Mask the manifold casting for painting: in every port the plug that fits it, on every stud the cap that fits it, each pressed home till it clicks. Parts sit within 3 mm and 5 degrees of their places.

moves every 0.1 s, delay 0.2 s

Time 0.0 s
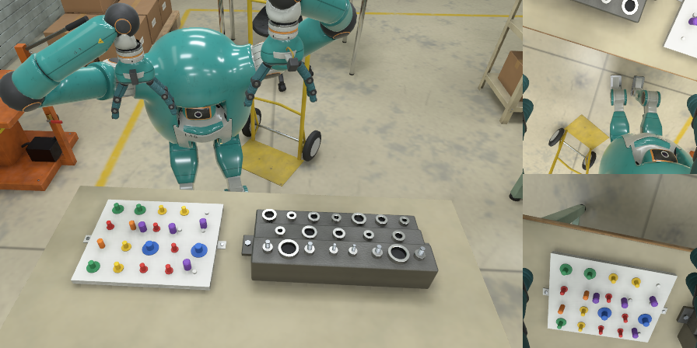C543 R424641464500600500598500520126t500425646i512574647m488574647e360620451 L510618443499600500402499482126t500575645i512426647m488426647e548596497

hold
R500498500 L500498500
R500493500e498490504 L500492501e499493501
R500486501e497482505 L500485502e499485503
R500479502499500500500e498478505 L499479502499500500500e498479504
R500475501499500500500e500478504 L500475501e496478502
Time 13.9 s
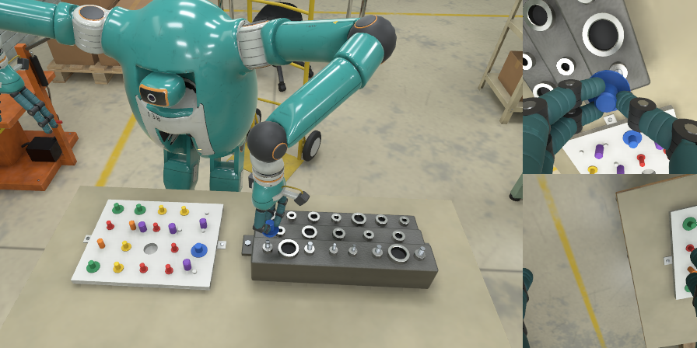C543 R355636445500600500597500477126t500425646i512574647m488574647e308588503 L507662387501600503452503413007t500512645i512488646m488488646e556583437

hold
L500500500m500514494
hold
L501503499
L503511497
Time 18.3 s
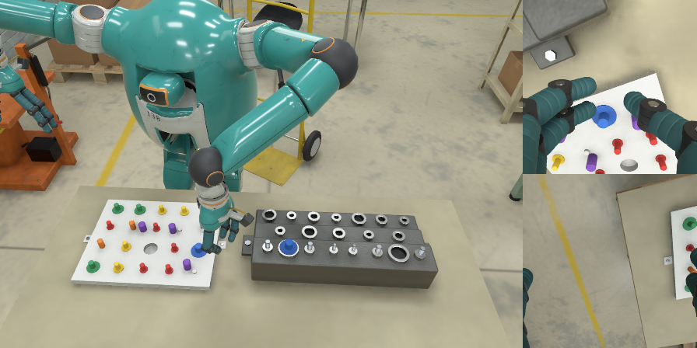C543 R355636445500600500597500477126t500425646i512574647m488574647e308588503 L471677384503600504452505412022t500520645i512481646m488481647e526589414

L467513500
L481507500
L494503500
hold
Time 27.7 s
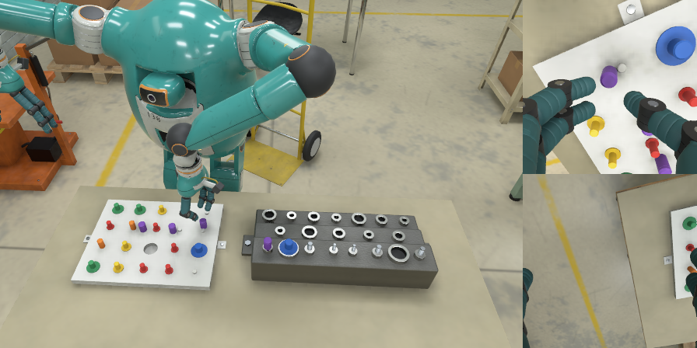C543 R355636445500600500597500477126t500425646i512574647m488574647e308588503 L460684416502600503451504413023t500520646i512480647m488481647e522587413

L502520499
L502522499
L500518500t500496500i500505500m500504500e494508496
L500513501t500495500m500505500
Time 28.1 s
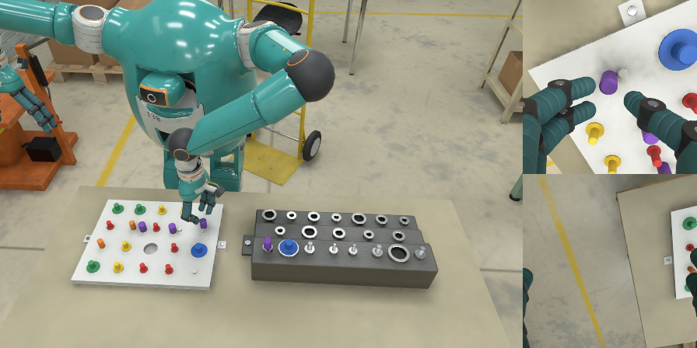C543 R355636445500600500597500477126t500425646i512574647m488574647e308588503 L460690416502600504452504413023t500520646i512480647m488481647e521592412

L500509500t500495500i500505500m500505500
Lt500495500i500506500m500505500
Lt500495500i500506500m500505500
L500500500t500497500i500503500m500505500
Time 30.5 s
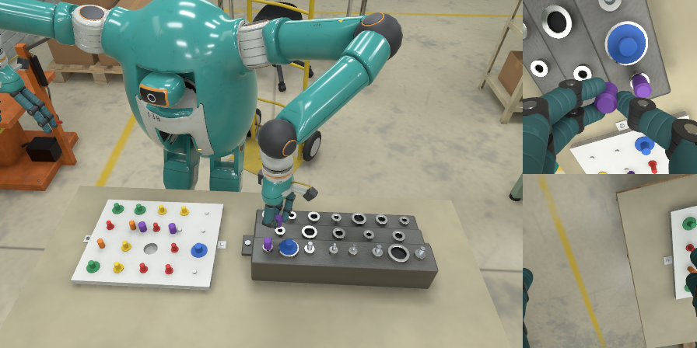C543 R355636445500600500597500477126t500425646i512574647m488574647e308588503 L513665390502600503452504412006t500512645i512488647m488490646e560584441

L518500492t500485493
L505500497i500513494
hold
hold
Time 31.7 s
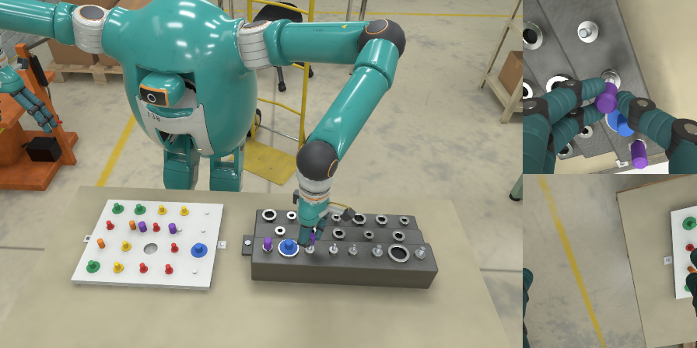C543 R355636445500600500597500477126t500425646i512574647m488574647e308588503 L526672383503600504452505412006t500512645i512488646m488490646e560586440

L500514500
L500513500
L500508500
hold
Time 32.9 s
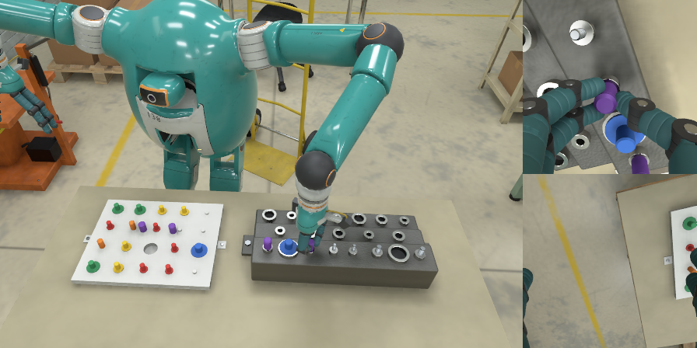C543 R355636445500600500597500477126t500425646i512574647m488574647e308588503 L525676383503600504452505412006t500512645i512488646m488489646e560588439

Lt500491496i500509496m500507497
L500500500t500497499i500503499m500502499
Lt500501500i500499500m500499500
L500499500t500502500i500498500m500498500
L500497500t500503500i500497500m500497500
L500491500t500504500i500496500m500496500
L497485500m500496500
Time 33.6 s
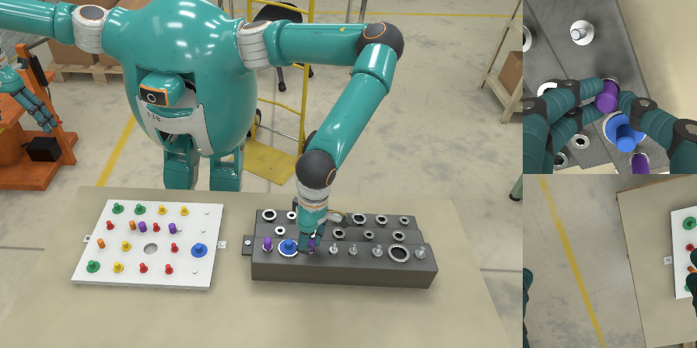C543 R355636445500600500597500477126t500425646i512574647m488574647e308588503 L525676383503600504452505412011t500514645i512486647m488487647e560587439

L488482502m500496500
L475482503t500501500m500498500
L461489504t500501500
L451497506e478492479
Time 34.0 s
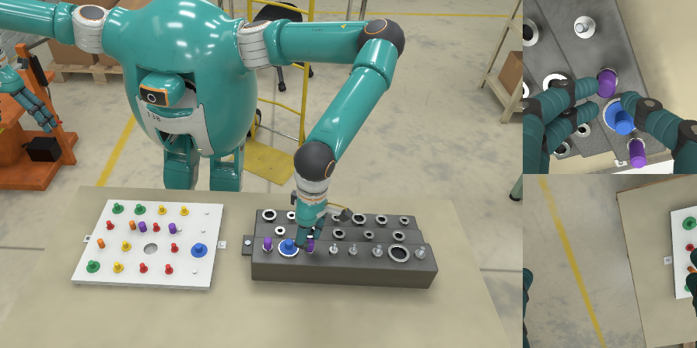C543 R355636445500600500597500477126t500425646i512574647m488574647e308588503 L522669384503600503452504412018t500518645i512483647m488482647e559585439

L447500506501500499500t500501500
L446500506
L446503506
L447505506500500500500
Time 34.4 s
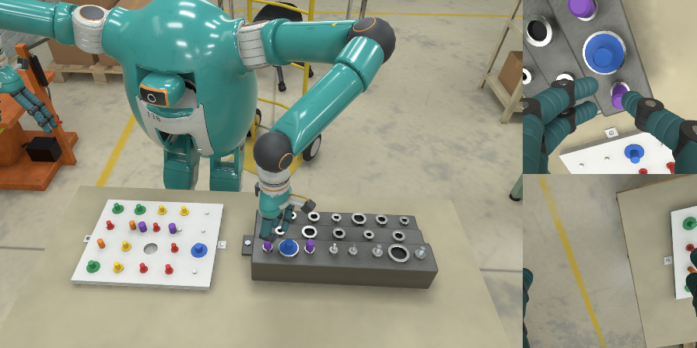C543 R355636445500600500597500477126t500425646i512574647m488574647e308588503 L500667387504600504452506412019t500519645i512482647m488482647e548582429

L447507506500500499500
L447509507e458499477
L448510506
L448509506
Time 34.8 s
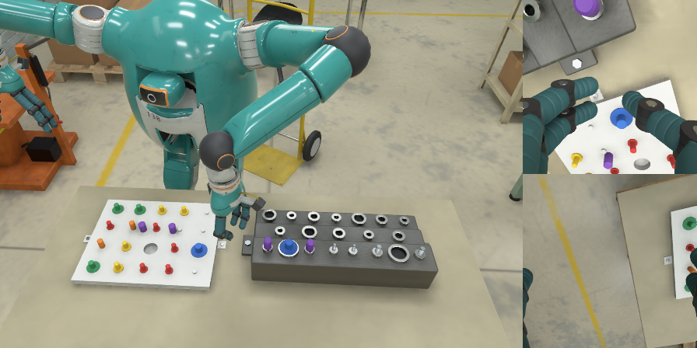C543 R355636445500600500597500477126t500425646i512574647m488574647e308588503 L477670390506600504452507412020t500519645i512482647m488482647e532582419

L448510507500500500500
L447509506500501499500
L447509506
L447510507e450508493
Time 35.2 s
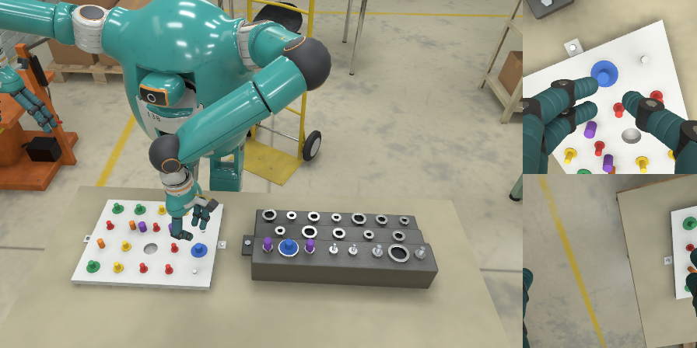C543 R355636445500600500597500477126t500425646i512574647m488574647e308588503 L454674393507600505452507413020t500519645i512482647m488482647e512585412

L448510507
L449509506499500499500
L447509506
L447510506
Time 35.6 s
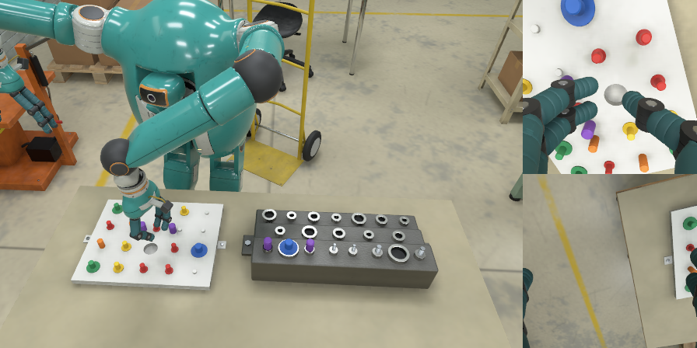C543 R355636445500600500597500477126t500425646i512574647m488574647e308588503 L431678396508600505452508413020t500519645i512482647m488482647e489590410

L448510507500500500500
L450509507
L455508505500500500500
L465506504
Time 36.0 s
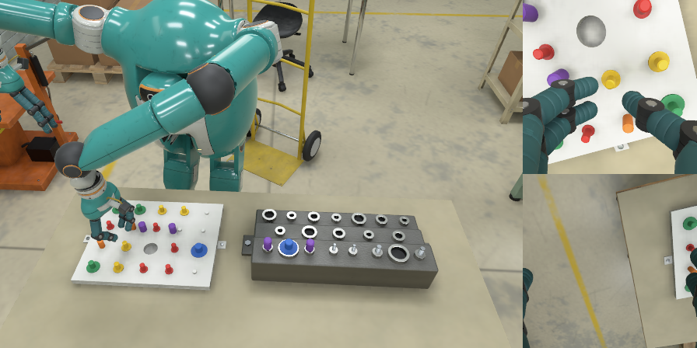C543 R355636445499600500597500477126t500425646i512574647m488574647e308588503 L408683399509599505452509413020t500519645i512482647m488482647e467599414

L480504503
L494501501499500500500
hold
hold
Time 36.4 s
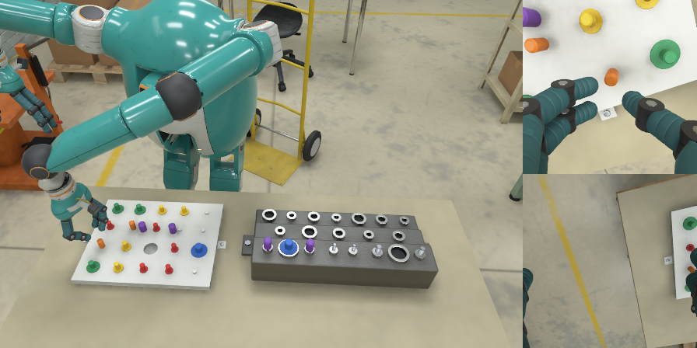C543 R355636445500600500597500477126t500425646i512574647m488574647e308588503 L395685401510599505452510413020t500519645i512482647m488482647e458604419

L501510500
L502519501
L501521501
L501517500t500496500i500505500m500504500
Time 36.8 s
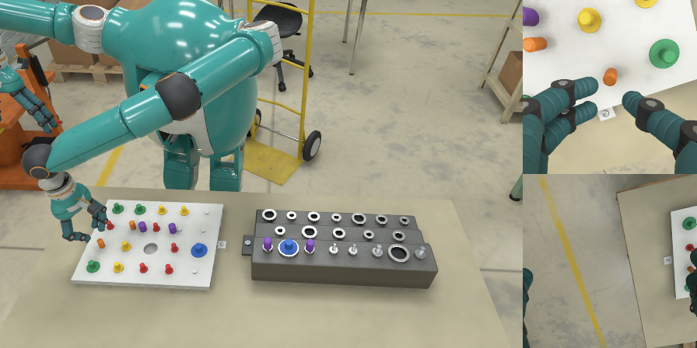C543 R355636445500600500597500477126t500425646i512574647m488574647e308588503 L396688401510599505452509413020t500519645i512482647m488482647e458606418

L500513500t500495500i500506500m500505500
L500510500t500495500i500506500m500505500
Lt500495500i500506500m500505500
L500501500t500497500i500501499m500505500
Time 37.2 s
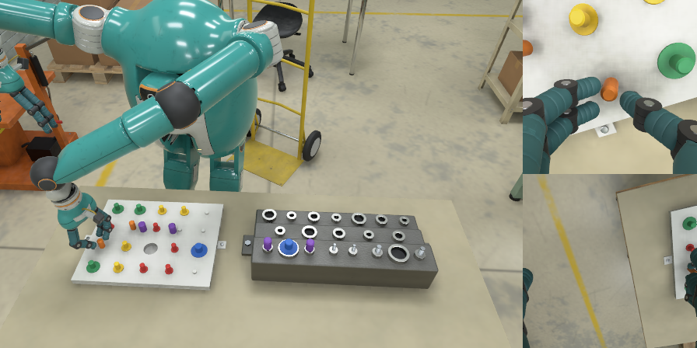C543 R355636445500600500597500477126t500425646i512574647m488574647e308588503 L396695401510599505452509413012t500515645i512487647m488486647e457610419

Lt500501500i500501499m500505500
Lm500505500
Lm500505500
L500497500t500492497i500505498m500503498
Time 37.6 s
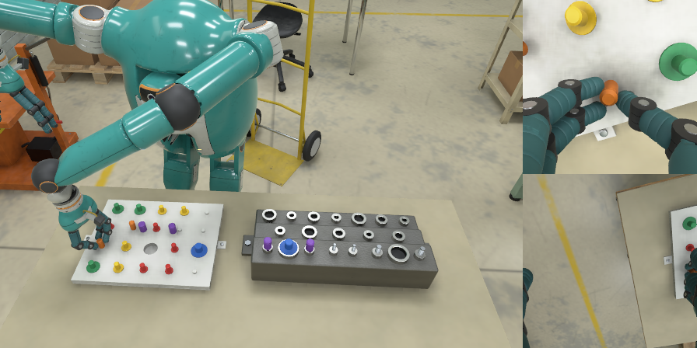C543 R355636445500600500597500477126t500425646i512574647m488574647e308588503 L396695401510599505452509413008t500514646i512487647m488491647e457610419

L500493500t500488496i500509497m500505497
L501487500t500492497i500506498m500502498
L505482499t500495498i500508497
L520479497
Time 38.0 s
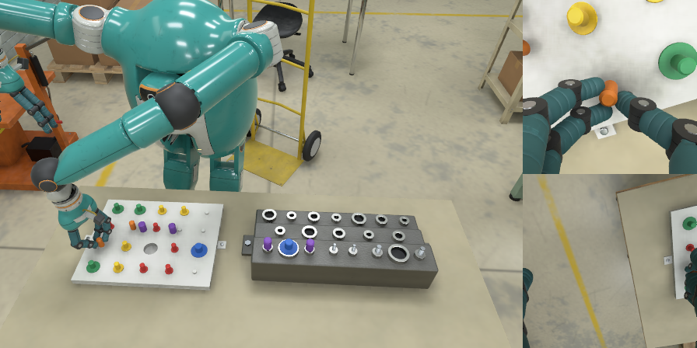C543 R355636445500600500597500477126t500425646i512574647m488574647e308588503 L396693401510599505452509413002t500511645i512487647m488497645e458608418

L537479495t500495498i500510496
L547483494t500494498m500501500e544472485
L550487495t500493497i500511496m500502499
L550489495t500491497i500512496m500503499
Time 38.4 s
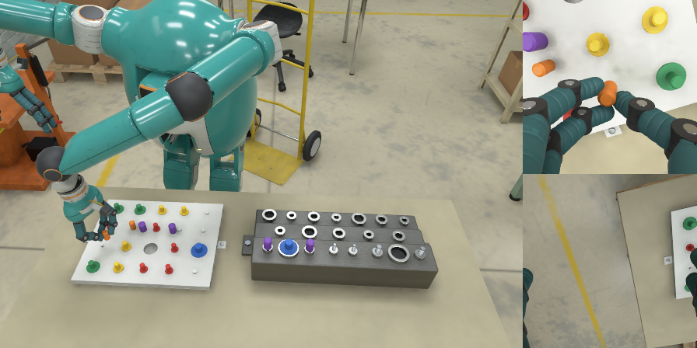C543 R355636445500600500597500477126t500425646i512574647m488574647e308588503 L407684400510599504452508413002t500511645i512487647m488497644e472597413

L550489494t500490496i500512495
L550489495i500513495m500503499
L551490495t500490496i500515494m500503499
L551489494
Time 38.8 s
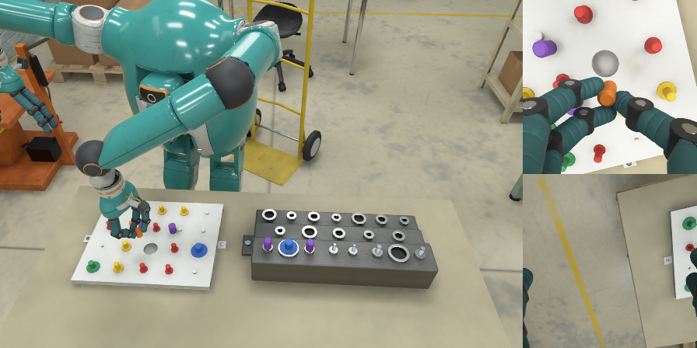C543 R355636445500600500597500477126t500425646i512574647m488574647e308588503 L429679397509599504452508413000t500510645i512487647m488499644e493589410

L550489494501500499500t500489495
L550489494i500516494m500503499e543488510
L551489495t500488495e543487513
L550489495i500516493m500503498
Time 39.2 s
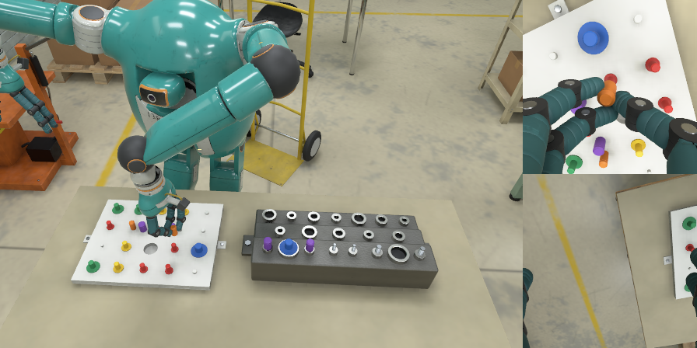C543 R355636445500600500597500477126t500425646i512574647m488574647e308588503 L452675394510599505452509413000t500510645i512487647m488500643e513584412

L551491495i500517493
L550488494
L550489494
L550491495
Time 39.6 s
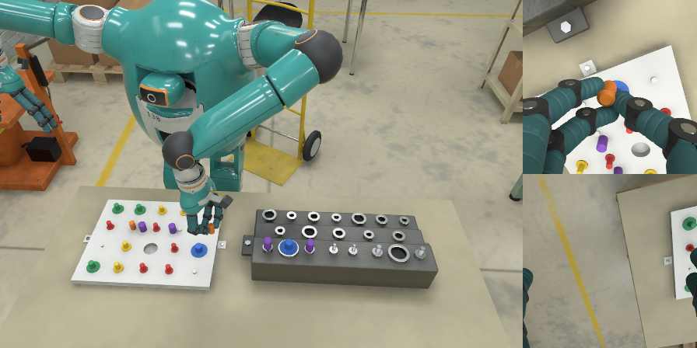C543 R355636445500600500597500477126t500425646i512574647m488574647e308588503 L474670392510599505452509413000t500510645i512487647m488501643e532581420

L551492495
L551495494e531501523
L552497494e528502523
L552498494e526503523
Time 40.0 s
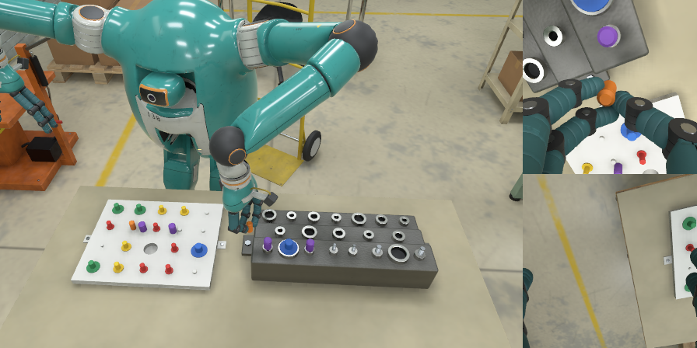C543 R355636445500600500597500477126t500425646i512574647m488574647e308588503 L496666389509599505452509413000t500510645i512487647m488501643e548581429

L552499495e523504522
L551499495
L550498495
L544499495
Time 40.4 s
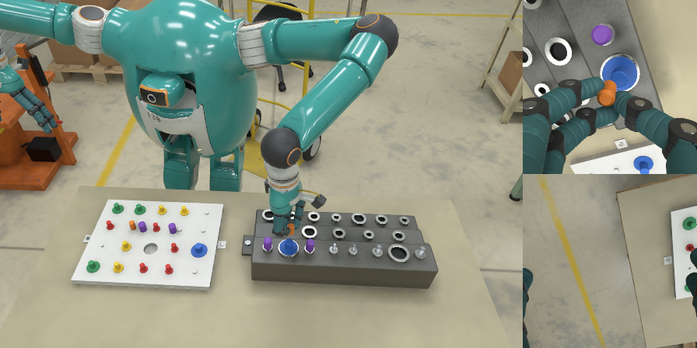C543 R355636445500600500597500477126t500425646i512574647m488574647e308588503 L519665386509599505452509413000t500510645i512487647m488501643e559583440

L534499496
L519499498
hold
hold
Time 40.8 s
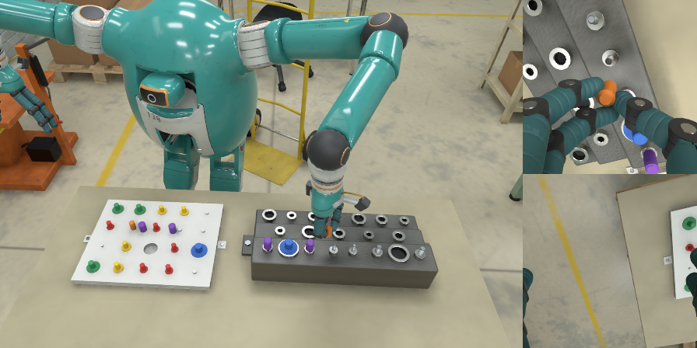C543 R355636445500600500597500477126t500425646i512574647m488574647e308588503 L536665384509599505452509413000t500510645i512487647m488501643e563585445

hold
Li500518492m500503499
L500501499t500486494i500520491m500505498
L503507497t500485492i500521490m500506497
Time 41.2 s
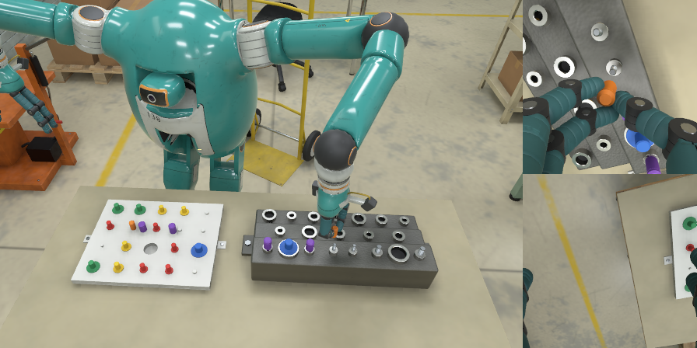C543 R355636445500600500597500477126t500425646i512574647m488574647e308588503 L537665384510599504452509413000t500510645i512487647m488501643e563585445

L506513496t500484492
L504514497
L501512499
L500510500t500485493
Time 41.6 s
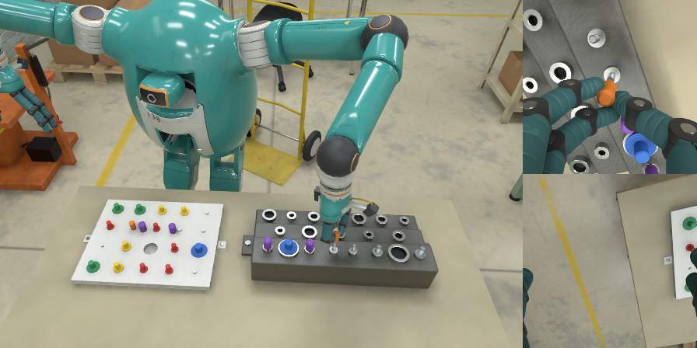C543 R355636445500600500597500477126t500425646i512574647m488574647e308588503 L538669383510599505452509413000t500509645i512487647m488502643e563586444

L500509501
L500510500
L500512500
L500514500
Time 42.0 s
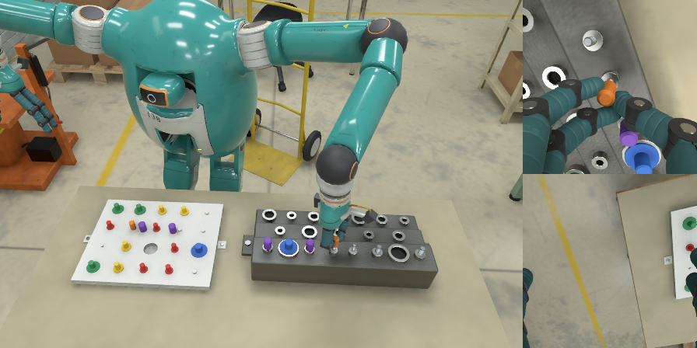C543 R355636445500600500597500477126t500425646i512574647m488574647e308588503 L538673383510599505452509413000t500509645i512487647m488502643e562587442

L500513500
L500508500
hold
L501505501501500500500i500522490
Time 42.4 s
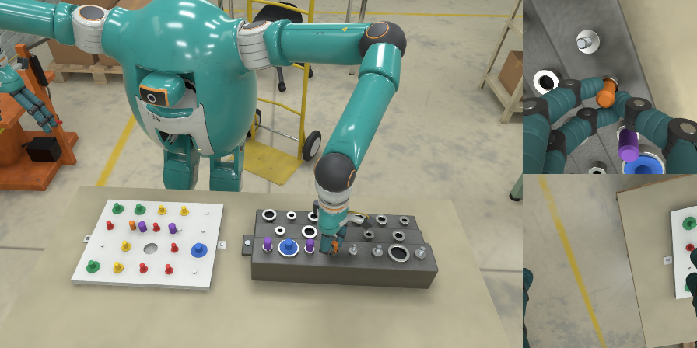C543 R355636445500600500597500477126t500425646i512574647m488574647e308588503 L538677383510599504452508413000t500509644i512487647m488502643e562588441

hold
hold
L500501500e498498498
L500498500e499496500
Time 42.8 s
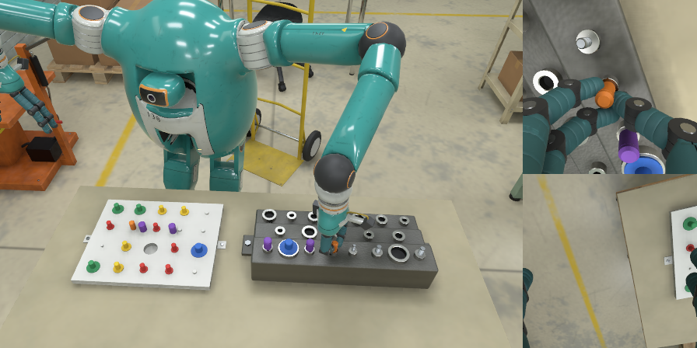C543 R355636445500600500597500477126t500425646i512574647m488574647e308588503 L538677383510599505452509413000t500509644i512487647m488502643e562588441

L500498500
hold
hold
hold
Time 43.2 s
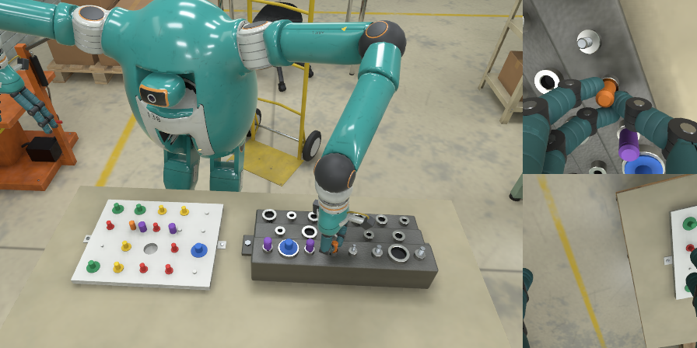C543 R355636445500600500597500477126t500425646i512574647m488574647e308588503 L538677383510599505452509413000t500509645i512487647m488502643e561587441

L500500500t500489495i500517492m500504498
L500501500t500496499i500506498m500501500
L500499500t500501500i500499500m500499500
L500497500t500502500i500498500m500498500
L500491500t500503500i500497500m500497500
L498484500t500499500i500501500m500500499
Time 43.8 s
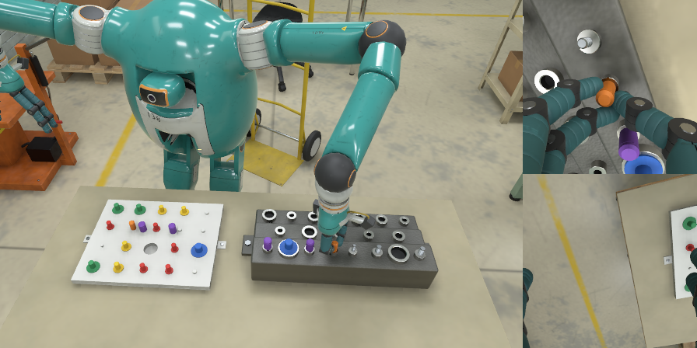C543 R355636445500600500597500477126t500425646i512574647m488574647e308588503 L538676383510599505452509413001t500511645i512485648m488501643e561587441

L489481503t500503499i500497499m500495500
L477481505t500506500m500487502
L464488508500498500500t500507500i500498499m500485503
L453496511500497500500m500488503
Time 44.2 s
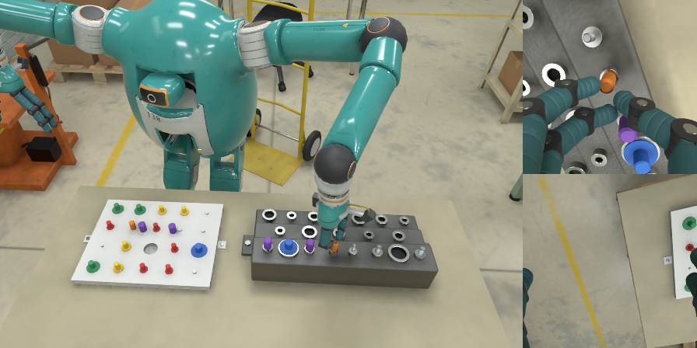C543 R355636445500600500597500477126t500425646i512574647m488574647e308588503 L535670384510599505452509413005t500513645i512483647m488498643e562585443

L448500512500497500500m500493502e484493483
L447500513500497500500e479492480
L447500513500497500500e477493479
L447501513500497501500e474494478
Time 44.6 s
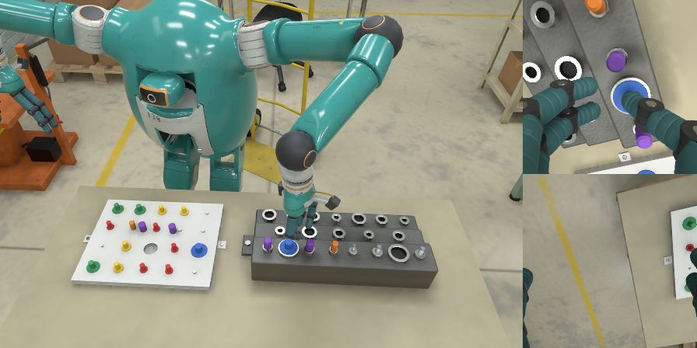C543 R355636445500600500597500477126t500425646i512574647m488574647e308588503 L515667389510599505455509411019t500519645i512482647m488484646e555583436

L449504512501497501500e472496477
L449506512500497501500e469497477
L449509513500497500500m500499500e466498477
L448509512500497501500
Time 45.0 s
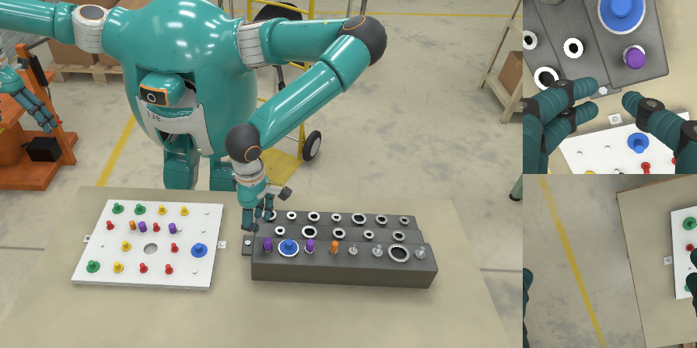C543 R355636445500600500597500477126t500425646i512574647m488574647e308588503 L492669395510599506460509409019t500519645i512482647m488483646e542581426

L449511513500497501500
L450511512500497501500
L449511512500497500500
L449511512500497500500e453504485
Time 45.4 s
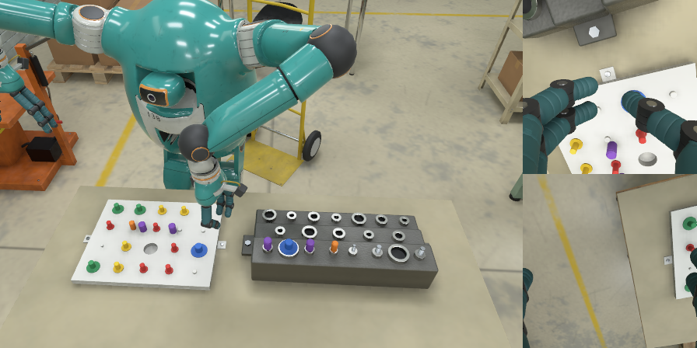C543 R355636445500600500597500477126t500425646i512574647m488574647e308588503 L469673401509599506464509407020t500519645i512482647m488482646e525582416

L449511513500497501500e453505489
L449510513500497501500e453507492
L449510512500497501500
L450512513500497500500
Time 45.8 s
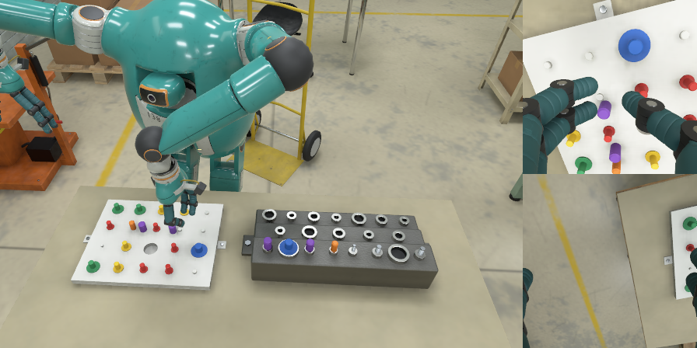C543 R355636445500600500597500477126t500425646i512574647m488574647e308588503 L447678406509599507468509406020t500519645i512482647m488482646e504584411

L450511512500497500500
L451510512500497501500
L457509511499497501500
L466507508499497501500
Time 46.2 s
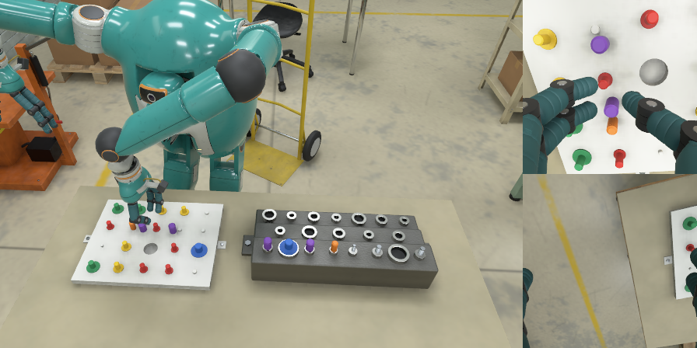C543 R355636445500600500597500477126t500425646i512574647m488574647e308588503 L424682412509599508473510404020t500519645i512482647m488482646e483590411

L481504505
L494501502
hold
hold
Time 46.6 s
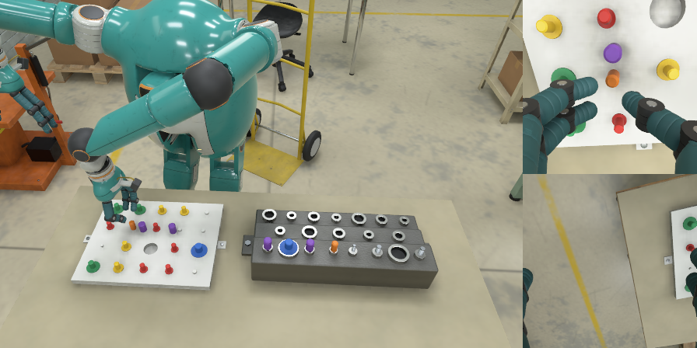C543 R355636445500600500597500477126t500425646i512574647m488574647e308588503 L412685416508599507476509403020t500519645i512482647m488482646e474593413

L501510499
L501519499
L501521500
L500517500t500497500i500504500m500504500
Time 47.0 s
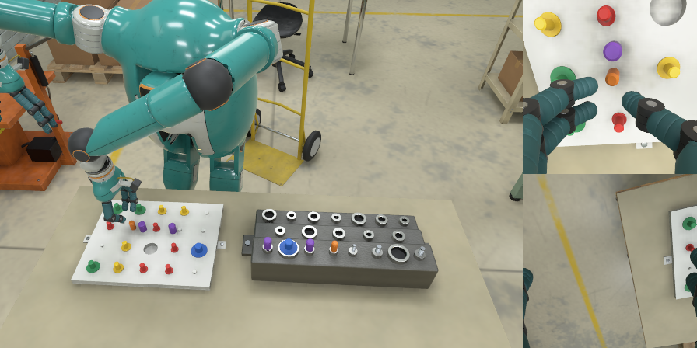C543 R355636445500600500597500477126t500425646i512574647m488574647e308588503 L413688415508599507476509403020t500519645i512482647m488482646e474596412

L500514500t500496500i500505500
L500509500t500496500i500505500m500504500
L500504500t500496500i500505500m500504500
Lt500496500i500505500m500504500
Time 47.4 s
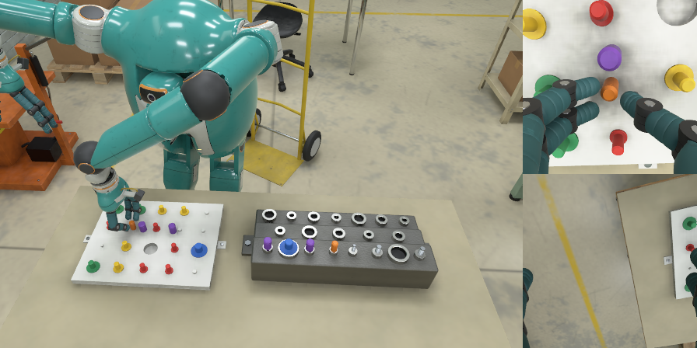C543 R355636445500600500597500477126t500425646i512574647m488574647e308588503 L413695415508599507476509403014t500516645i512486647m488485646e473600412

Lt500496500i500502500m500504500
Lt500501500i500500499m500505500
Li500500499
L500497500m500505500
